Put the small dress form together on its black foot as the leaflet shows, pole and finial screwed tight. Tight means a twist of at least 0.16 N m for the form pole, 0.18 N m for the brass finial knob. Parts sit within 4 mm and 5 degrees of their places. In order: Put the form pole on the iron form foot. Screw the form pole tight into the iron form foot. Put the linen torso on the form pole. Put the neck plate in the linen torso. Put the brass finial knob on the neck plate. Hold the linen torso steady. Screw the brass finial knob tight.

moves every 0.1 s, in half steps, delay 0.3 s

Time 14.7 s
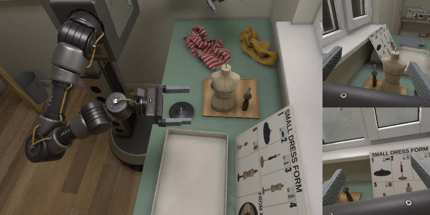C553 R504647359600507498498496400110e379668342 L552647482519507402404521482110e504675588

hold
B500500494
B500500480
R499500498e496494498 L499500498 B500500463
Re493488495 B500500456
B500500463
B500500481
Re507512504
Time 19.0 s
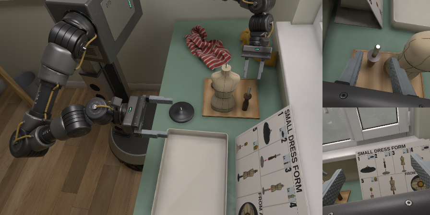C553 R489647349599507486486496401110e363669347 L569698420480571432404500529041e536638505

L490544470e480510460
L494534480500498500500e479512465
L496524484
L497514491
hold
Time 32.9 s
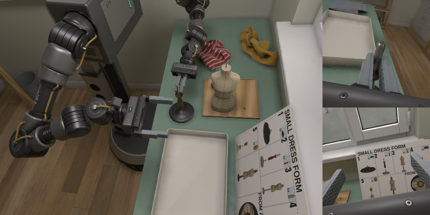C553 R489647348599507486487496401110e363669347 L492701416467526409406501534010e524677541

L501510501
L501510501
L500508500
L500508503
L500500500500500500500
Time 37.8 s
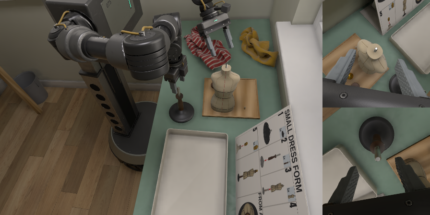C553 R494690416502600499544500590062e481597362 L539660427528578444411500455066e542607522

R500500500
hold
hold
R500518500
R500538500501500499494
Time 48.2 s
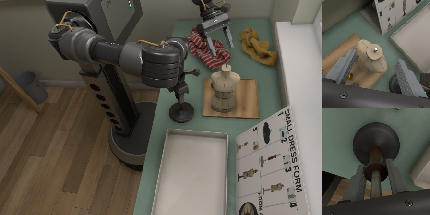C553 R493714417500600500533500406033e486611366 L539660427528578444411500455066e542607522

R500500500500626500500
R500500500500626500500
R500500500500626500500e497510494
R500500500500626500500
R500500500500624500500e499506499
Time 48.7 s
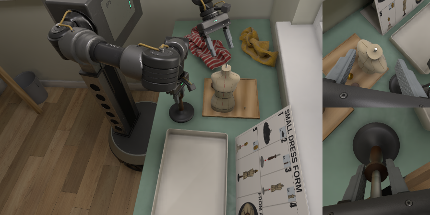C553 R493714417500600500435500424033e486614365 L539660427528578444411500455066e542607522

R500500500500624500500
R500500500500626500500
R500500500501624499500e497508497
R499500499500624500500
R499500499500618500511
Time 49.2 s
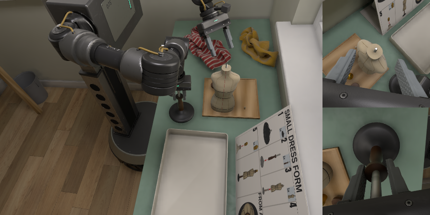C553 R493714417500600500402500519033e485616364 L539660427528578444411500455066e542607522

R499500499500578500500
R500500500500536500500
hold
R499500501500492500500
R499500501500452500500e501494501
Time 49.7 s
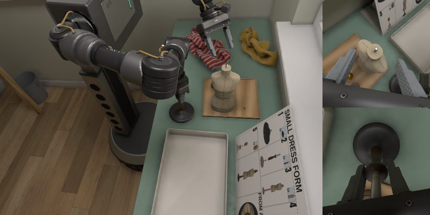C553 R493714417500600500458500591042e485618363 L539660427528578444411500455066e542607522

R499500501500410500500
R500498500500382500500
R500500500500376500500e501490501
R500500500500374500500
R500500500500374500500e503488506
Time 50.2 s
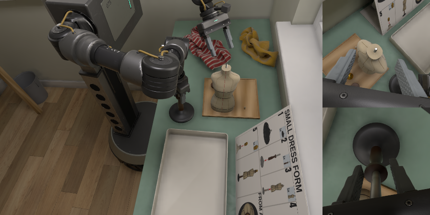C553 R493714417500600500429500571044e485618364 L539660427528578444411500455066e542607522

R500500500500374500500
R500498500500376500500
R500498500500376500500e503486506
R500500500500376500500
R500500500500374500500
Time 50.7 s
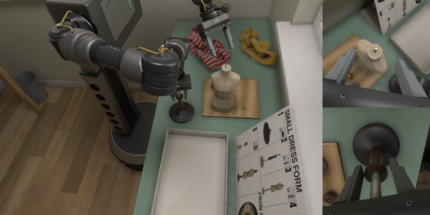C553 R493714417500600500401500484044e485615364 L539660427528578444411500455066e542607522

R499500501500376500500
R500500500500376500500e503488506
R500500500500376500500
R500500500500376500500
R500498500501376499500
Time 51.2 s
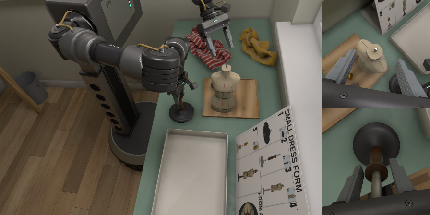C553 R493714417500600500465500406044e486613365 L539660427528578444411500455066e542607522

R500500500501376499500e501486504
R499500499500374500500
R499500501499374499500
R499500501500376500500
R500498500500376500500
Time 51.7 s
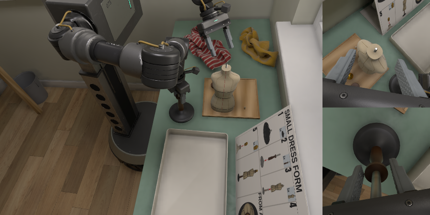C553 R493714417500600501563500422044e486611366 L539660427528578444411500455066e542607522

R501498499500376500500e501488504
R500500500500376500500
R500500500500374500500
R499500501500376500500e503488509
R500500500500384500500
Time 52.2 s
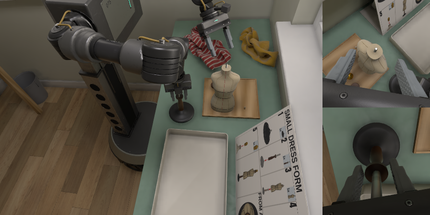C553 R493714417500600500599500516044e487608368 L539660427528578444411500455066e542607522

R500500500500422500500
R500500500500466500500
hold
hold
R500500500500500500488
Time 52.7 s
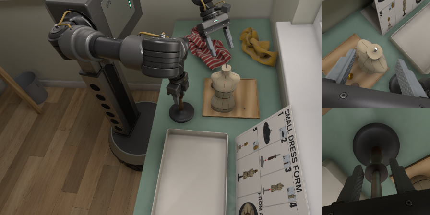C553 R493714417500600500542500591044e488606369 L539660427528578444411500455066e542607522

hold
hold
hold
R499498499500508500500
R500500500500546500497
R500500500500590500500
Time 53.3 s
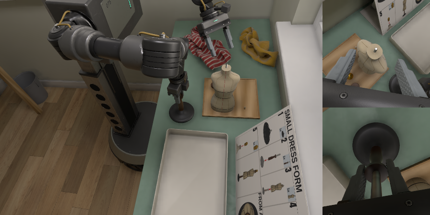C553 R493714417500600500542500591033e488606369 L539660427528578444411500455066e542607522

R500500500500618500496e499506496
R500500500500624500509
R500500500500624500500
R500500500500626500500
R500500500500624500500e497508491
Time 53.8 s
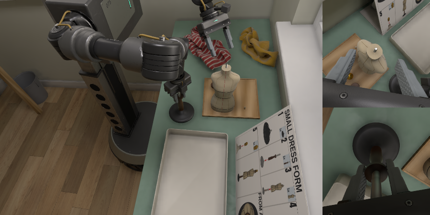C553 R493714417500600500585500552033e487607368 L539660427528578444411500455066e542607522

R500500500500626500500
R500500500500626500500
R500500500500624500500e499504496
R500500500500626500500
R500500500500624500500
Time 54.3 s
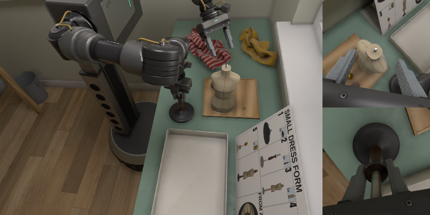C553 R493714417500600500588500452033e487610367 L539660427528578444411500455066e542607522

R500500500500624500500
R500500500501626499500e496510493
R500500500501624499500
R500500500500624500500
R500500500500626500500e499508496
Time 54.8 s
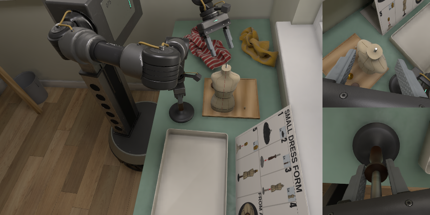C553 R493714417500600500502500400033e486612366 L539660427528578444411500455066e542607522

R500500500500624500500
R500500500500626500500
R500500500501624501500e496510493
R500500500500626500500
R500500500500624500500
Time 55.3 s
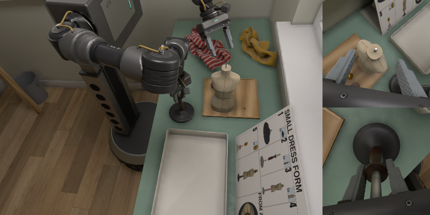C553 R493714417500600500415500448033e486614365 L539660427528578444411500455066e542607522

R500500500500624500500e497506497 Le500498500
R500500500500624500500
R500500500500626500500
R500500500500618500511e497508494 Le500500500
R500500500501580499500
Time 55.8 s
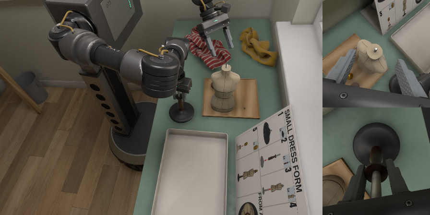C553 R493714417500600500412500548033e485617364 L539660427528578444411500455066e542607522

hold
hold
R497500500501492501500
R497500500500454500500
R500500500500410500500
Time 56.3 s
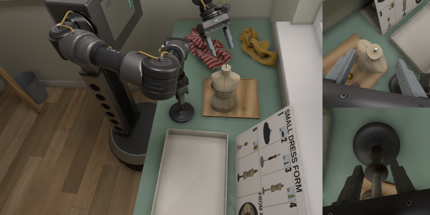C553 R493714417501600500461500592044e485618363 L539660427528578444411500455066e542607522

R500498500500382500500e503488506
R500498500499376501500
R500498500499376499500
R500500500499374499500e504488507
R500500500500376500500
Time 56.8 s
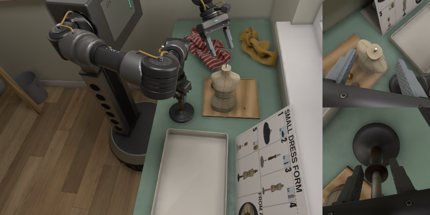C553 R493714417500600501416500554044e485618363 L539660427528578444411500455066e542607522

R500500500500374500500
R500500500500376500500
R500500500500376500500e503488506
R499500501500376500500
R499500501499376499500
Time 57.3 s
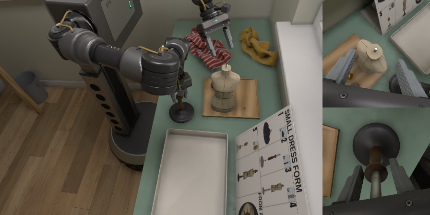C553 R493714417500600500417500444044e485615364 L539660427528578444411500455066e542607522

R499500501500376500500
R500500500500374500500e503488506
R501498499500376500500
R500498500500376500500
R499500501500376500500e503488506
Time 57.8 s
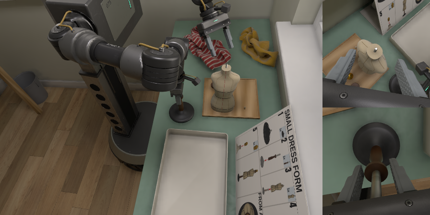C553 R493714417500600500506500400044e486613366 L539660427528578444411500455066e542607522

R499500501500376500500
R500500500500376500500
R500500500500376500500
R500500500500376500500e503486506
R500498500500376500500
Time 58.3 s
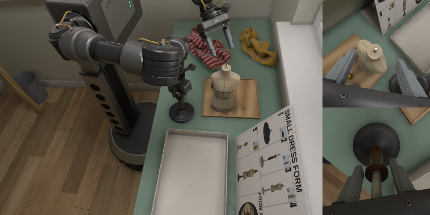C553 R493714417500600500584500446044e487610367 L539660427528578444411500455066e542607522

R500498500500374500500
R500500500500374500500
R500500500500376500500e501490504
R500500500500382500500
R500500500500420500500
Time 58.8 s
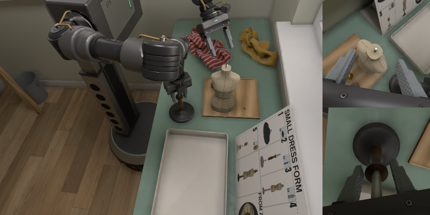C553 R493714417500600500589500546044e487608368 L539660427528578444411500455066e542607522

hold
hold
hold
R500500500500500500488
hold
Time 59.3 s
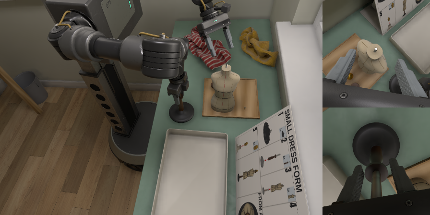C553 R493714417500600500542500591044e488606369 L539660427528578444411500455066e542607522

hold
hold
R499500499500508500500
R499500499500548500500
R500500500500590500500e500506500
R500500500500618500500
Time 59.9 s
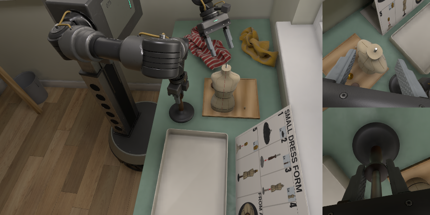C553 R493714417500600500542500591033e487606369 L539660427528578444411500455066e542607522

R500500500500624500500
R500500500500626500500e499510496
R499500501500624500500
R499500501501624499500
R500500500501624499500e497506494
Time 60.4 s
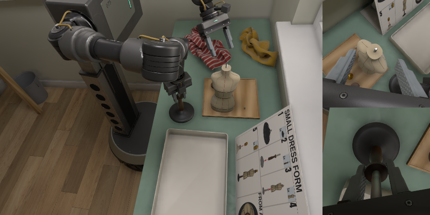C553 R493714417500600500594500533033e487608368 L539660427528578444411500455066e542607522

R500500500500626500500
R500500500500624500500
R500500500500624500500
R500500500501624499500
R500500500500624500500e499506496
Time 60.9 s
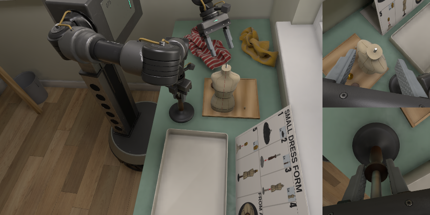C553 R493714417500600500576500435034e487610367 L539660427528578444411500455066e542607522

R500500500500626500500
R500500500501626501500
R500500500500624500500
R500500500500624500500e499504496
R500500500500624500500
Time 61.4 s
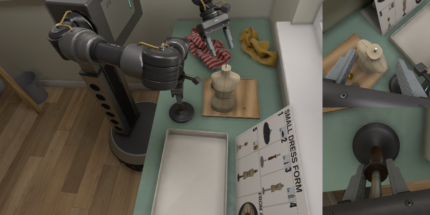C553 R493714417500600500481500402034e486613366 L539660427528578444411500455066e542607522

R500500500500626500500
R500500500500626500500
R500500500500626500500e497508494 Le500500500
R500500500500624500500
R500500500500624500500
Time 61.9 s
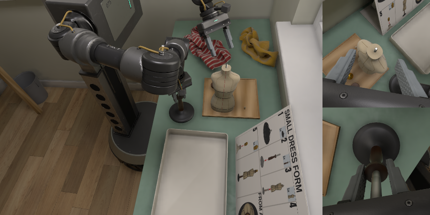C553 R493714417500600500403500477034e485616364 L539660427528578444411500455066e542607522

R499500499500618500511e497506494 Le500500500
R499500499500578500500
R500500500500534500500
hold
R500500500500492500500
